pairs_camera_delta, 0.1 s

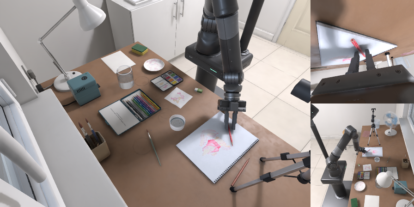R 336 105 879, -3 100 9, 100 4 -8, 20. Camera 754, -3 -67 -74

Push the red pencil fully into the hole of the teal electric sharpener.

position x=-1 y=-1 z=-1 rotation rx=+0.2 ry=+0.0 rz=+0.1 grip=-19
